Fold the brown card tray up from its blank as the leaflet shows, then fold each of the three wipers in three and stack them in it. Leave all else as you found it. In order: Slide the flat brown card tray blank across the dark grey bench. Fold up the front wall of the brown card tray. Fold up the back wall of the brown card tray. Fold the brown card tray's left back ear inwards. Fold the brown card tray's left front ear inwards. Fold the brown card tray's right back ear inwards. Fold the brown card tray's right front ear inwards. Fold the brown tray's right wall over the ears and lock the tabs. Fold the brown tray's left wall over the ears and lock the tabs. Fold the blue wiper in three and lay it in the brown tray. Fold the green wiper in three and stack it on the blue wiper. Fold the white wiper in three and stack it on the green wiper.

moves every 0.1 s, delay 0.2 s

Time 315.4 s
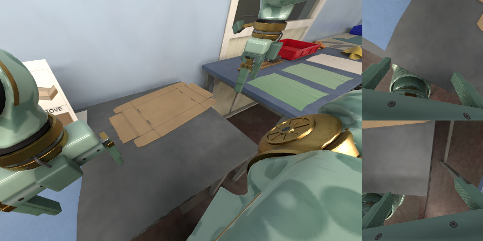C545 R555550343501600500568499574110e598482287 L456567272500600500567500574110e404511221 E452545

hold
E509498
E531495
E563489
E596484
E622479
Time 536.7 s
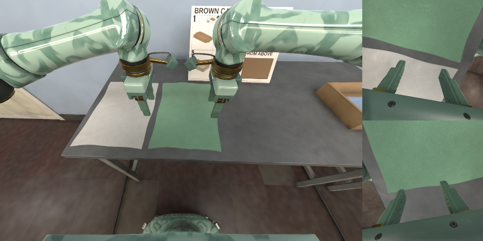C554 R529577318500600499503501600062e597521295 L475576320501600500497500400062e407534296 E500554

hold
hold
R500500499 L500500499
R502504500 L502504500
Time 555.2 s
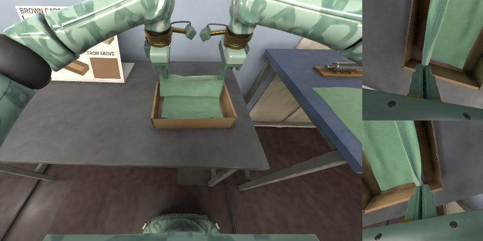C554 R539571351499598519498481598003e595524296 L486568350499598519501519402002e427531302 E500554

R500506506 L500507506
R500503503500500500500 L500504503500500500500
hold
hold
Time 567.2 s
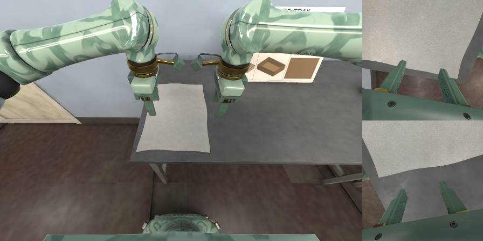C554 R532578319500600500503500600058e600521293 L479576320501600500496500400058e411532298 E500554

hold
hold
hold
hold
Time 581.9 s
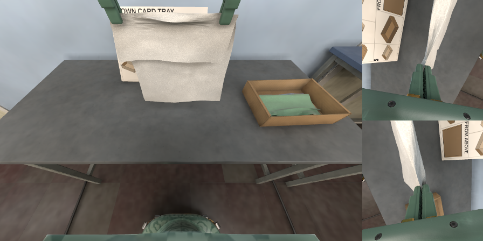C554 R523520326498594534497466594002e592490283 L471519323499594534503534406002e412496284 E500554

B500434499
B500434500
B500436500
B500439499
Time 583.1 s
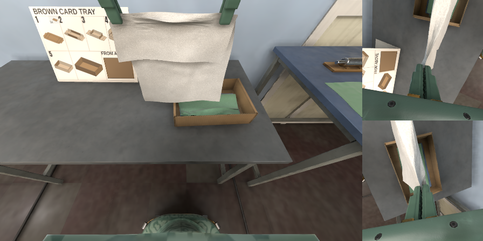C554 R523520326498594534497466594002e591490283 L471519323499594534503534406002e410496284 E500554

B500466500
B500470500
B500474500
B500478500
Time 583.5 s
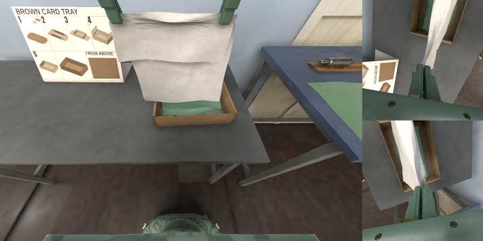C554 R523520326498594534497466594002e590490283 L471519323499594534503534406002e409496284 E500554

B500482500
B500486500
B500490500
B500495500
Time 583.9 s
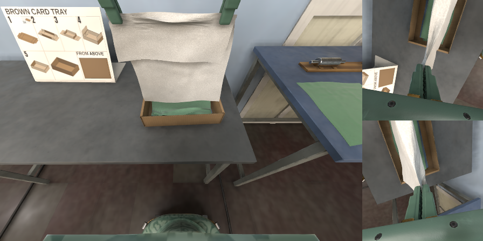C554 R523520326498594534497466594002e589490283 L471519323499594534503534406002e408496284 E500554

hold
hold
hold
hold
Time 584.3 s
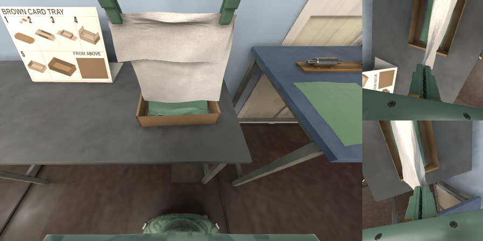C554 R523520326498594534497466594002e589490283 L471519323499594534503534406002e408496284 E500554

hold
hold
R500499499 L500499499
hold
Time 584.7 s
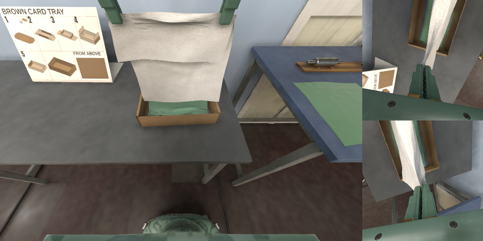C554 R523520326498594534497466594002e589490283 L471519323499594534503534406002e408496284 E500554

hold
hold
hold
hold
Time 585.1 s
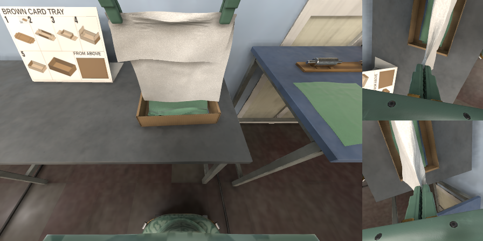C554 R523520326498594534497466594002e588489283 L471519323499594534503534406002e408496284 E500554

hold
R501500502 L500498500
R502501505500499500500 L501497500
R502502507 L502496500500499500500
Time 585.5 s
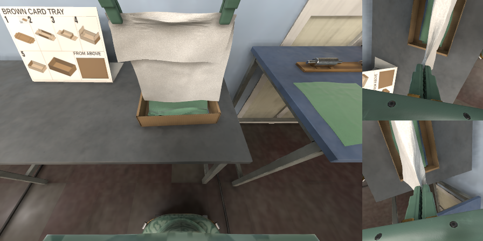C554 R523520326498594534497466594002e588490283 L471519324499594534503534406002e408496284 E500554

R502502507500499500500 L502495500
R502501506 L502495500
R502500505 L501496500501499500500
R502500503
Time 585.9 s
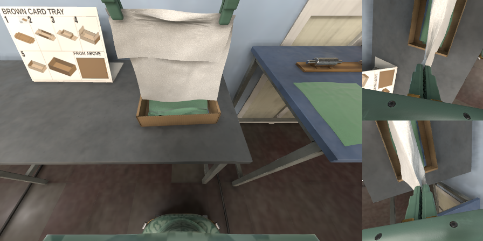C554 R524521329497594534495466594002e588491285 L472517324499594534504534406002e410495284 E500554

R501500501 L500498499
L500499499500500501500
R501501500
R501504499 L499504499
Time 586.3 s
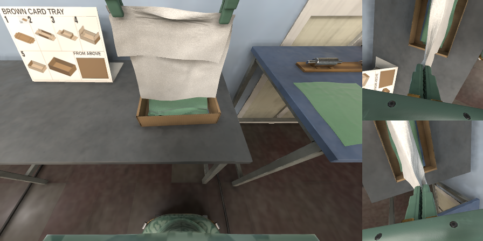C554 R524521330497594534495466594002e588492285 L472517324499594534505534406002e410494284 E500554

R501508499 L499509499
R501511500 L499512499
R501513500 L500513499
R501514499 L500514499
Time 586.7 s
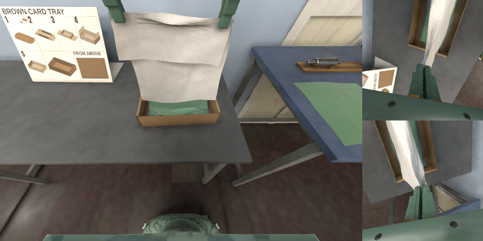C554 R524525330497594534495466594002e589494286 L472520324499594534505534406002e409496285 E500554

R501515499 L500515499
R501516499 L499517500
R500517499 L499518499
R500519500 L499519499
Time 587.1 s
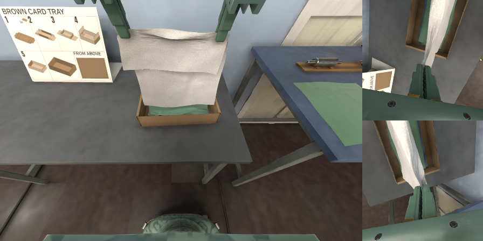C554 R524531330497594534495466594002e591497287 L472527324498594534505534406002e408500286 E500554

R501519500 L500519500499500500500
R501520501499500500500 L500520502498500500500
R501519503498500500500 L500520504498500500500
R501519506497499500500 L500519508498500500500e501518508
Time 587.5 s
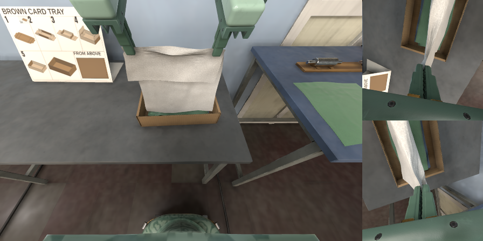C554 R524540330497594533495467594002e592501289 L472536325499595533505533406002e406505289 E500554

R501517509 L500518511498500500500
R501516513498500499500 L501517514498500500500
R500515514498501499500 L501516515498500500500
R500515514498500500500 L500515515498500500500
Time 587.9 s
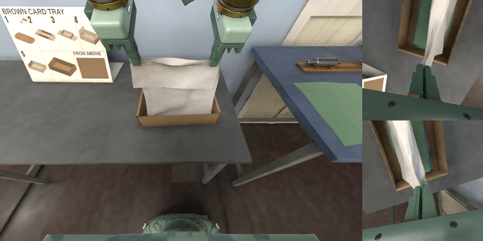C554 R524548335498596529494471595002e591507292 L472544330499596529505529404002e407513292 E500554

R501515515498500500500 L500515515498500500500
R501515515498500500500 L501515515498500500500
R500515514498500500500 L501515516498500500500
R500514514 L500514515
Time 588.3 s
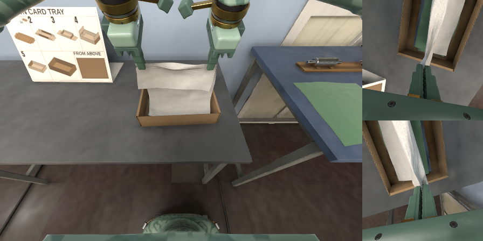C554 R524555341498597525494475597002e589512295 L473551337499597525505525403002e410519295 E500554

R500514513499500500500 L500514514499500500500
R500513512498500500500 L500514513498500500500
R500513512498500500500 L500514513498500500500
R500513512499500500500 L500513512499500500500
